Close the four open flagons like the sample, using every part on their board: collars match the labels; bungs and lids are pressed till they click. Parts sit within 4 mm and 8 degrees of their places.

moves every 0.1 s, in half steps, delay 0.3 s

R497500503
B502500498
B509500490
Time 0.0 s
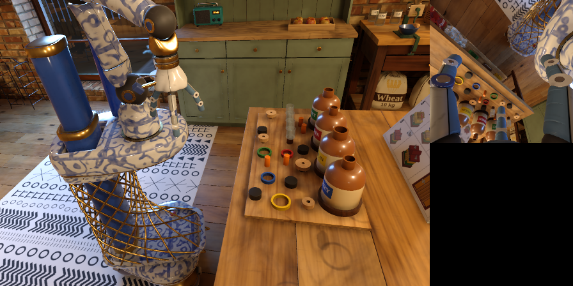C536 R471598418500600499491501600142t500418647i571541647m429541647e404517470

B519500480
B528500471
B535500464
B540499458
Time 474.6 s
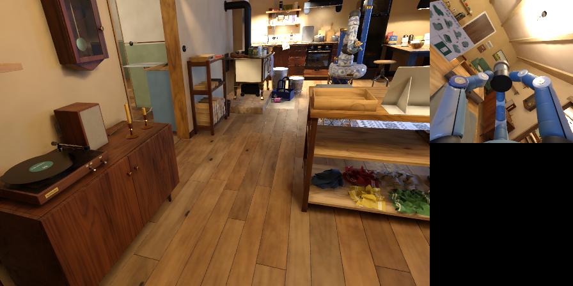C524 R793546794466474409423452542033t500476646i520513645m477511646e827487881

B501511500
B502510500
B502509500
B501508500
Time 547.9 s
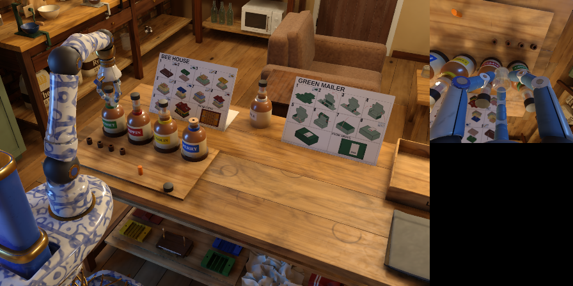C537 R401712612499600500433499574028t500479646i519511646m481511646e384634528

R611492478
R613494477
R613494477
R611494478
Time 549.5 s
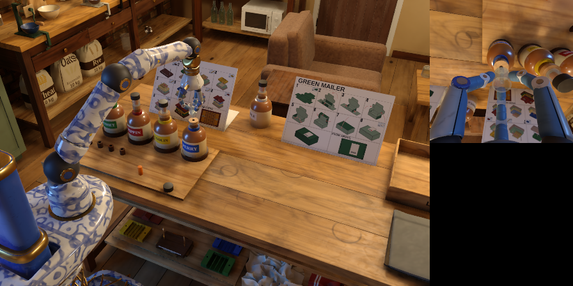C537 R476716599500600500433500574028t500479646i519511646m481511646e417652537

R498504497
R498508497497500499500
R500512496
R498518497
R497524495
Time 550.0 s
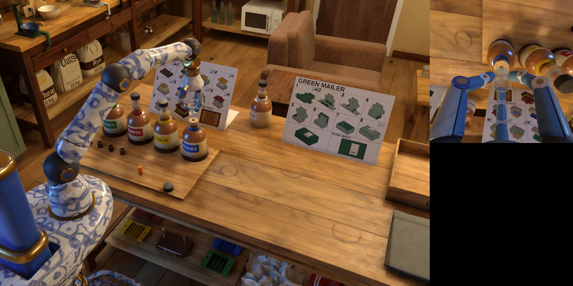C537 R477717599500600500433500574028t500479646i519511646m481511646e418653537

R497530495i488491494m512493495
R498528497
R498524497
R497514495
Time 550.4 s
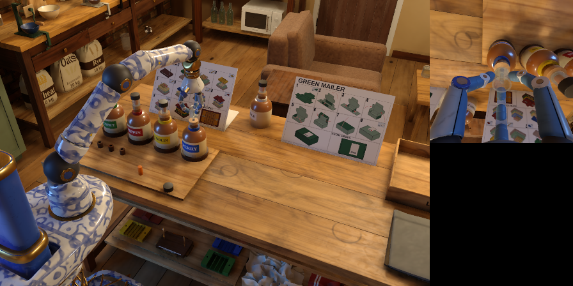C537 R477721599500600498433501574028t500479646i519511646m481511646e418653538

R497506495
hold
hold
Rt500508497i490494496m509495496
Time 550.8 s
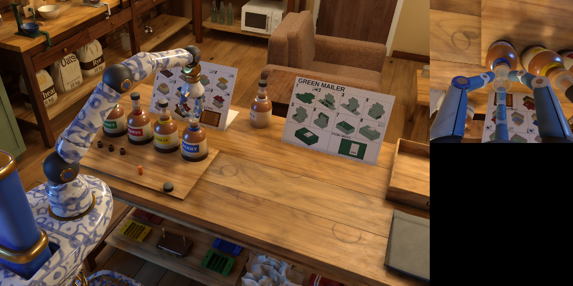C537 R477724599500600499433501574028t500479646i520511646m481511646e418653538

R498502497t500503499i497498499m503498499
Rt500499500i501500500m499500500
Rt500499500i501500500m499501500
R497502495t500498500i501501500m498501500
R497498495t500498500i502501500m498501500
R497480495t500498500m498501500
R497460495t500498500
R496444493t500498500
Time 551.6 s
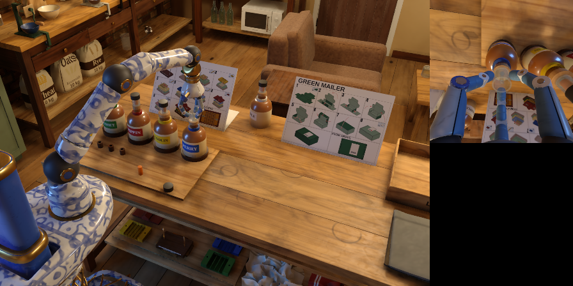C537 R477724599500600498433501574032t500476646i522512647m479512646e418653538

R492442491i500501500
R474468481501498502500
R453504470i500501500m499500500
R433536457
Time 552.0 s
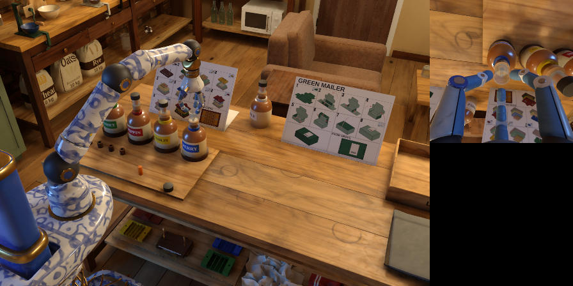C537 R476713599500600499433501574036t500474646i523513647m477513646e417652537

R421556452502500499500
R416566448
R418566447
R418568447
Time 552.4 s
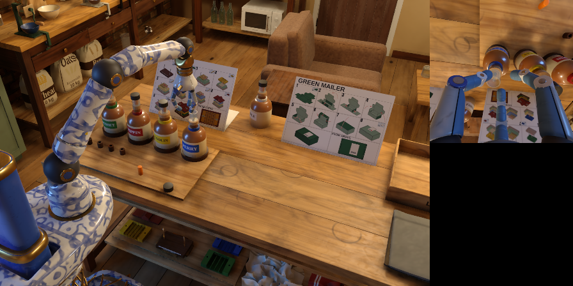C537 R464719591500600500433500574037t500473646i523514647m477513646e407642528

R418568447
R418566447
R421566448
R422570450
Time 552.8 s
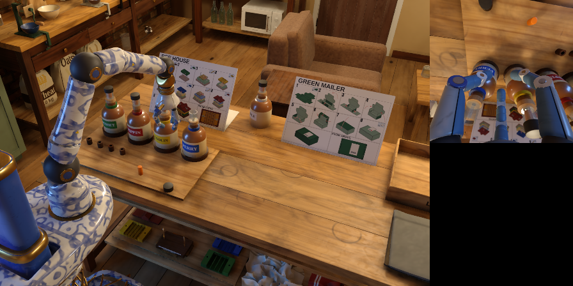C537 R449732582500600500433500574037t500473646i523514647m477513646e396635521

R425572450500498500500
R432574455
R442572463
R464558475
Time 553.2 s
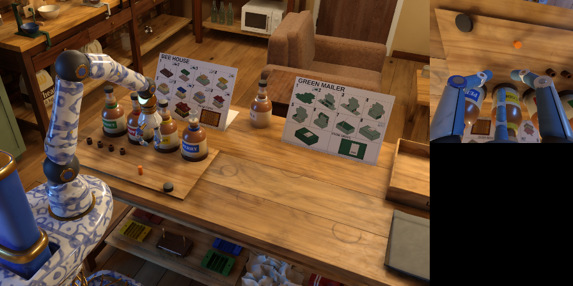C537 R430748571501600500432500574037t500473646i523514647m477513646e390632517

R484538489
R495520496
hold
R500500496
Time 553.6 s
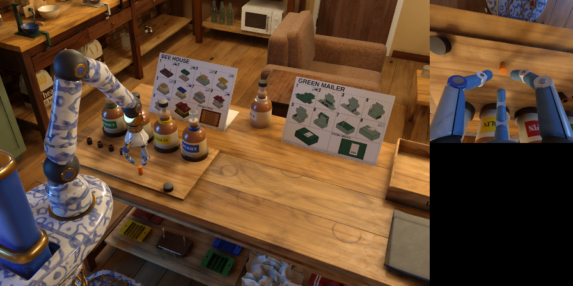C537 R422760566501600500432500573037t500473646i523514647m477513646e391633519

hold
hold
hold
R499510498t500505500i496497500m504498500
